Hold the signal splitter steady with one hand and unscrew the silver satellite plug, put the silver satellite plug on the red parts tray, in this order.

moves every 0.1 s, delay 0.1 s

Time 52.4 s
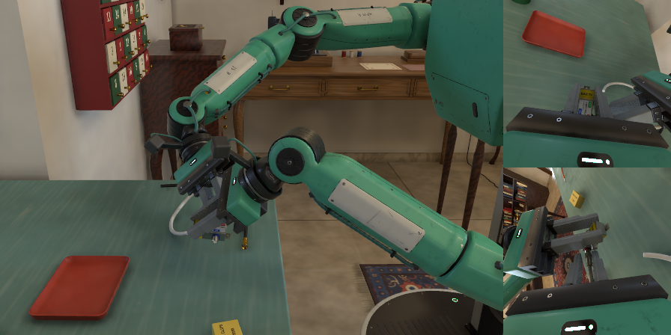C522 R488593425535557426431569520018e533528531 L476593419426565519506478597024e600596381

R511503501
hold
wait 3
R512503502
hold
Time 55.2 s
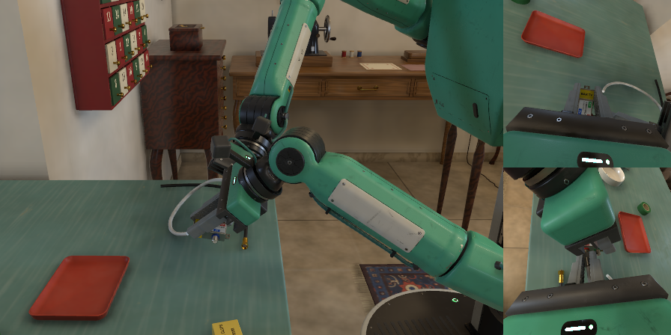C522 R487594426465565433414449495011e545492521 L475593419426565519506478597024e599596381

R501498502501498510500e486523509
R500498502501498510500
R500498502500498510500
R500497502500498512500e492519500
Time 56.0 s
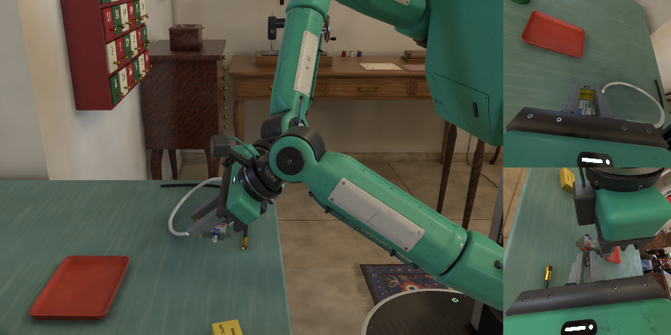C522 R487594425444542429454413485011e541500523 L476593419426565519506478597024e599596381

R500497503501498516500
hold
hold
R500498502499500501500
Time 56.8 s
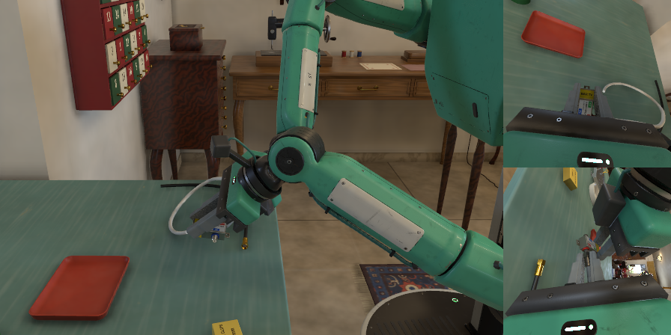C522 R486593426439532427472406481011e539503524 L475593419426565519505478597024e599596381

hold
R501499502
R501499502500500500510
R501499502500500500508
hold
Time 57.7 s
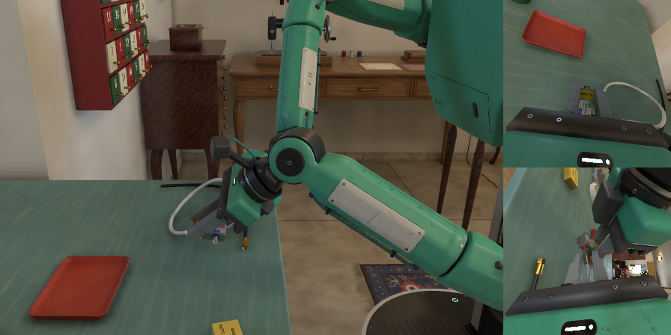C522 R486593426439534428469407482019e539503525 L476593418426565519506478597024e599596381

R500500504498507472500e485516526
R501501504497508461500e492506515
R504501502496509456500
R506499500496509455500
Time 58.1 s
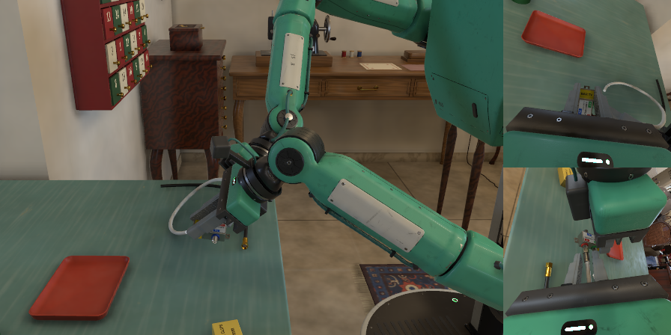C522 R486594427456559433425434492019e537500532 L475593419426565519506478597024e599596381

R505498499496509459500e514495471
R503498500497508465500e506510480
R503501504499507468500e497523490
R504501504498507465500e488538498
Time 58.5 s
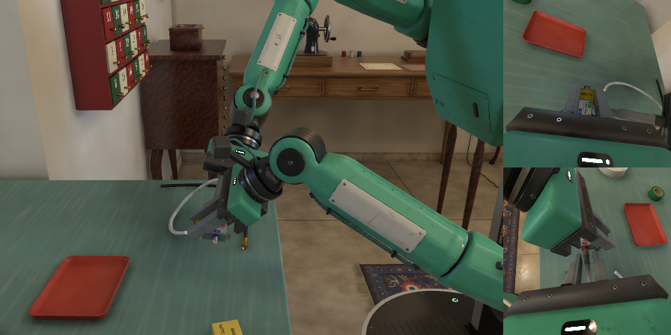C522 R488594426485573433401484504019e541496526 L476593418426565519506478597024e599596381

R504500502497509459500e482555503
R505501501497509455500e481572504
R505501501497509454500e486584500
R506501501497508461500e494582492 Le489499506
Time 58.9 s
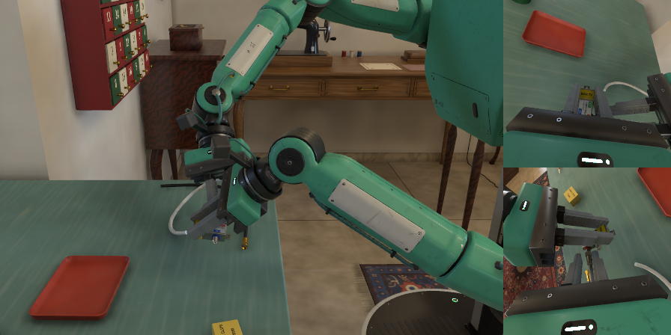C522 R488593426517569430409538515019e535507530 L476593418426565519506478597024e599596381

R510503499498506469500e503574484
R511502498499503481500e508558481
Re509540482
R511502501
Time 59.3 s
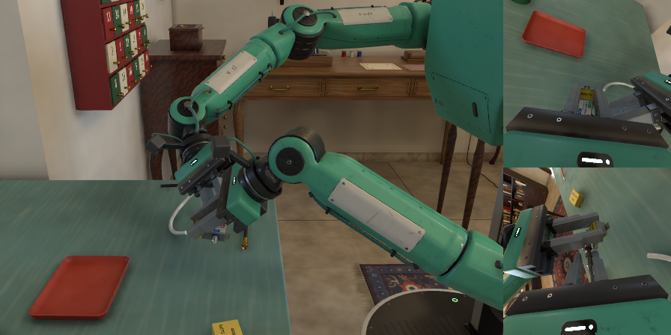C522 R488594425535558426431569521019e533528531 L476593419426565519506478597024e600596381

R512503502500499499500
hold
R511502501500499499481
R511502501
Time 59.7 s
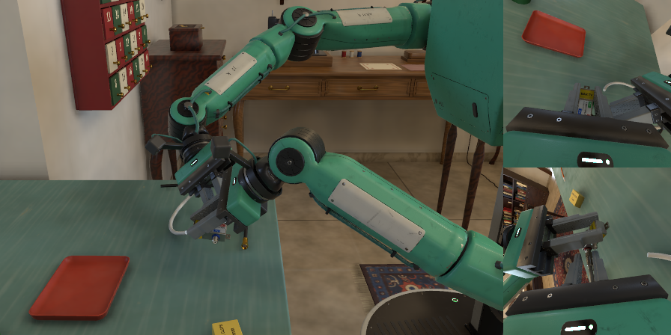C522 R488594425535557426431569521011e532528532 L476593419426565519506478597024e600596381

hold
hold
hold
R508502502500497506500
R504501502501496516500e503512492
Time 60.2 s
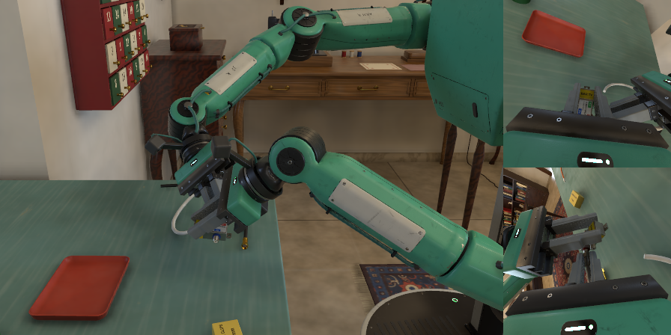C522 R488594425535558426430569521011e532527532 L476593418427565519506478597024e600596381

R503502502502494528500e499504503
R503501502503491539500
R501501502503490545500
R499500501503489546500
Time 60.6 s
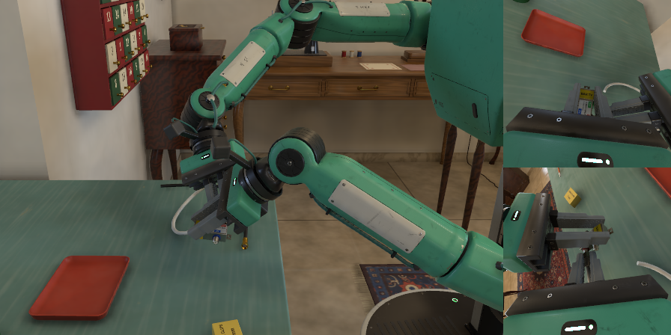C522 R488594425516570430408537516011e531519537 L476593419427565520506478597024e600596381

R499500501504489546500
R499499501504490545500
R500497500503492535500
R501497500502495521500
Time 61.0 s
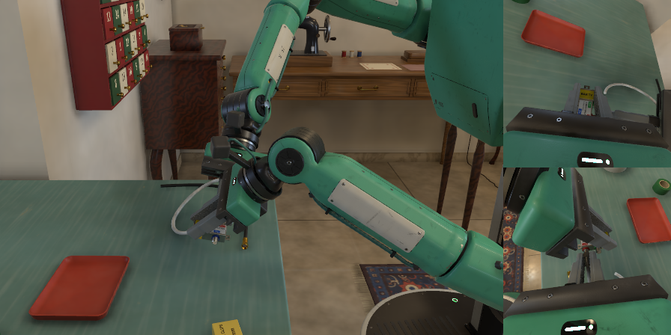C522 R487595426474569433407464500011e540496527 L476593419427565519506478597024e599596381

R501498501501497512500
R501498501500498510500
R501497500500498510500e492519500
R501497500500498510500e486523508
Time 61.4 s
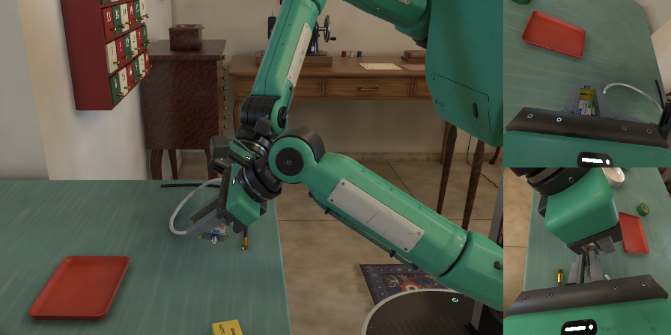C522 R487594426464565433415447494011e545492521 L475593419426565519506478597024e599596381

R501498501500499510500e486523509
R500498502500499510500
R501498501500498510500
R500497501501496519500e492521499
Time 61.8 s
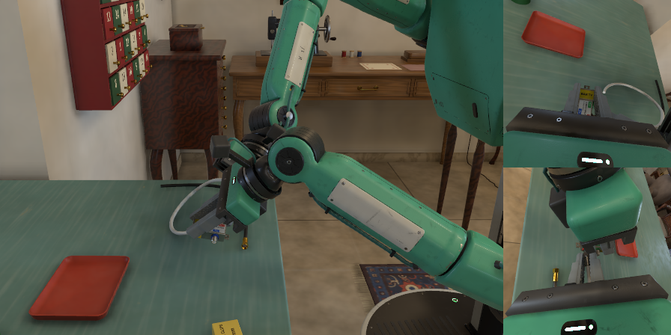C522 R487594426457560432424435492011e544493522 L475593419426565519506478597024e599596381

R500497501502493533500e488530501
R499497501502492537500e483538507
R499498502501494531500e482540510
R499498502501497520500e484536510
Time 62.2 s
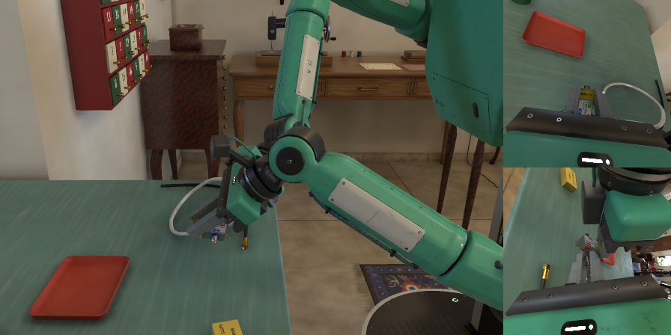C522 R487594425443542429455412484011e542498523 L475593418426565519506478597024e599596381

R500498502500499509500
hold
hold
hold
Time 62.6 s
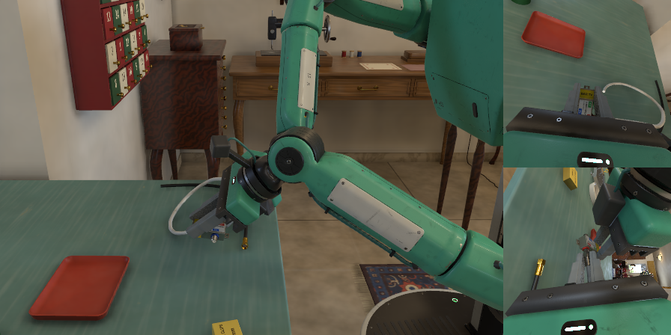C522 R486593426439532427472406481011e539504525 L475593419426565519505478597024e599596381

R501500502500500500500
hold
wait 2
R501499502500500500510
R501499502500500500508
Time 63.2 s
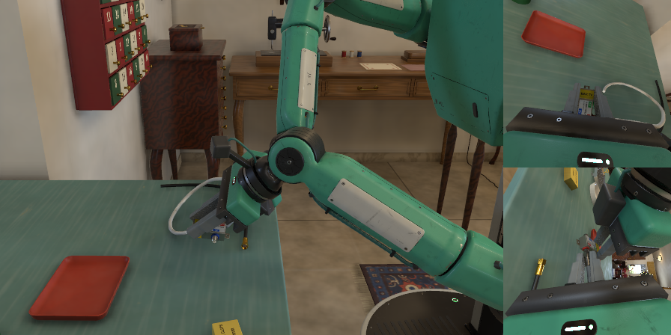C522 R486593426439532427472406481011e539503525 L475593419426565519505478597024e599596381

hold
hold
R502500500499501499500
R502500501498503493500e491518509
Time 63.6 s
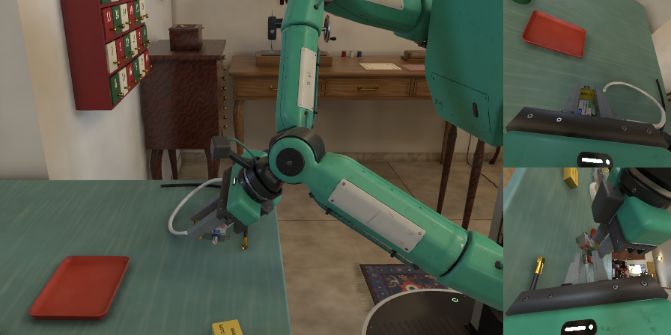C522 R486593426439533428472406481019e539503525 L476593418426565519506478597024e599596381

R502500502498504484500e486519521
R500500504498506472500e486515525
R502501504497508461500e494504513
R504501502496510455500
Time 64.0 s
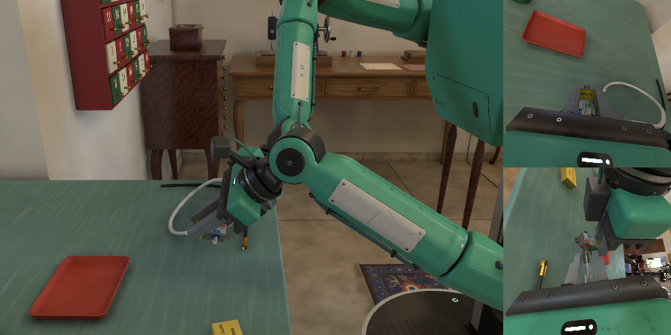C522 R486594427444545431451414485019e536504532 L476593418426565519506478597024e600596381

R506500500496510455500
R505497499496508461500e514494471
R503498501497506469500e506508480
R502502504499506474500e498520488
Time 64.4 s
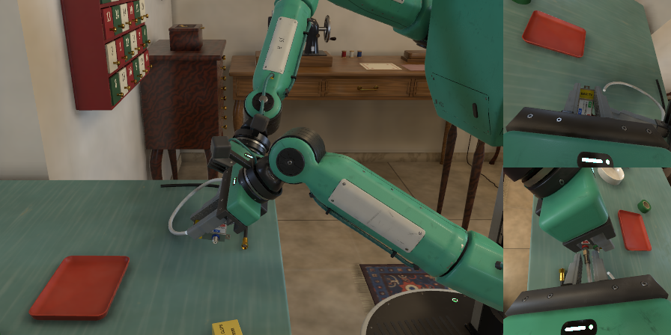C522 R487593426474569432406465500019e541494527 L476593418426565519506478597024e599596381

R503502503499506474500e493529493
R504501502498507466500e486544499
R505500501497508459500e482559504
R505500502497509455500e482573502
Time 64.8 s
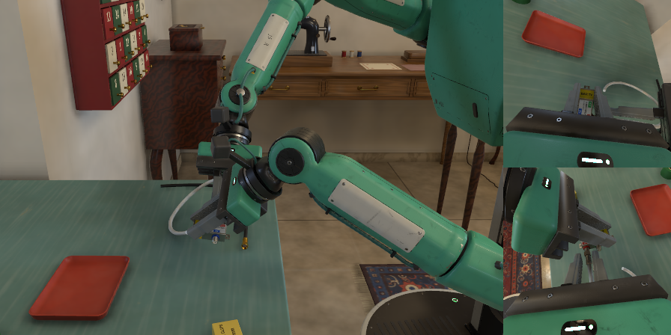C522 R488593426496573432400503508019e539499528 L476593418426565519506478597024e599596381

R505500501497509455500e488585498
R506501499497508463500e496582490 Le488500506
R511504498498505473500e503571482
R512503498499502485500e507553480
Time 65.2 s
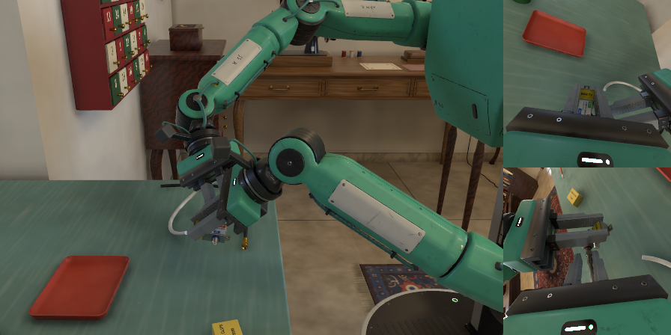C522 R488593426532560427425563520019e533525532 L476594418427565519506479597024e599596380

Re508537481
hold
hold
hold
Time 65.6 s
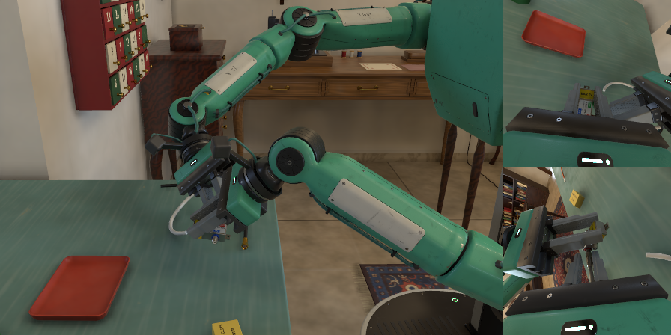C522 R488594425535557426431569520019e533528531 L476593419426565519506478597024e600595381

hold
hold
R512502500
hold
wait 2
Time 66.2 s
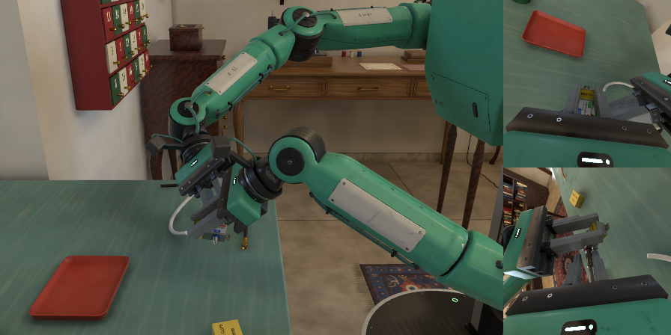C522 R489594425535557426431569520019e533528531 L476593418427565519506478597024e600595381

hold
R511502502500499499481
hold
hold
hold
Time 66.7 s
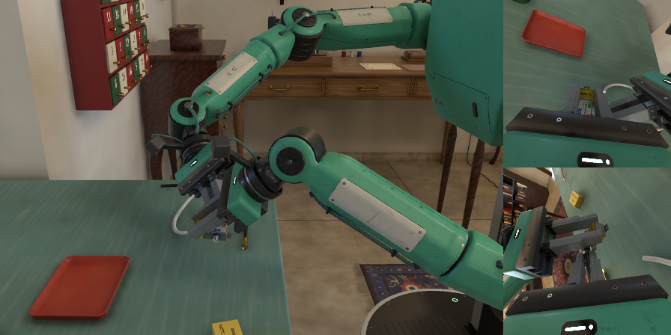C522 R488594425535557426431569521011e533528531 L476593418427565519506478597024e600595380

R510502502501498504500
R505501502501496513500e505514490
R504501502502494525500e500505500
R503501502502492537500
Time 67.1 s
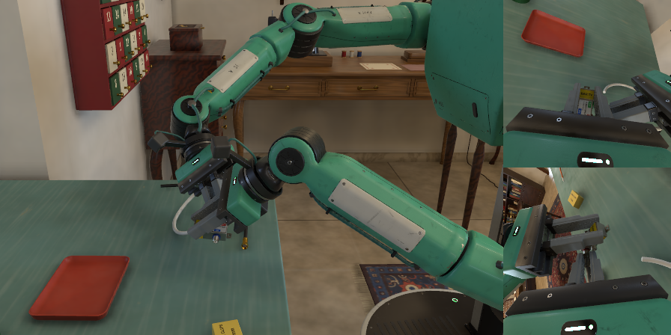C522 R488594425529563428421559519011e532523535 L476593418427565519506478597024e600595380

R501500502503490544500
R500500502504489546500
R499500502504489546500
R498499501503489546500
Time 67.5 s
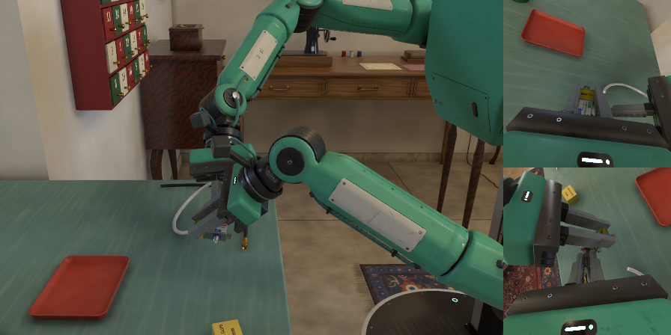C522 R488594425493573432400499508011e534505535 L476593419427565520506478597024e600595381

R499498501503491538500
R500497501502495524500
R501498501501497514500
R501498501501498511500
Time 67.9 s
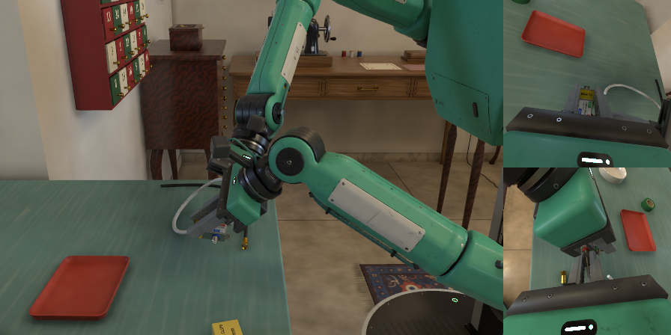C522 R487594425469567433410456497011e542494525 L476593419426565519506478597024e599595381

R501498501500498511500e494517499
R501497501500498511500e487522508
R501498502500498510500e487522508
R500498502501498510500e490521503
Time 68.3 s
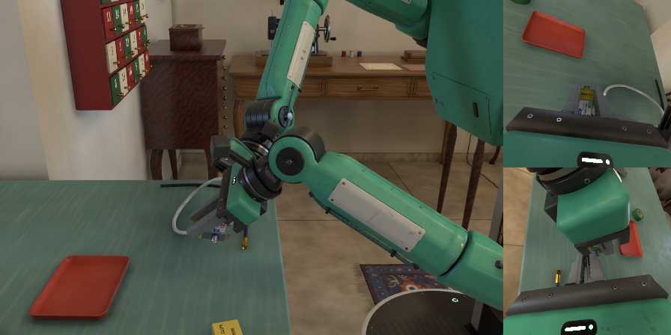C522 R487594425460562432420440493011e544493522 L475593419426565519506478597024e599595381

R501498501501499510500
R500498501501497519500e492522499
R500497501502493534500e487531503
R499497502502492537500e483538507
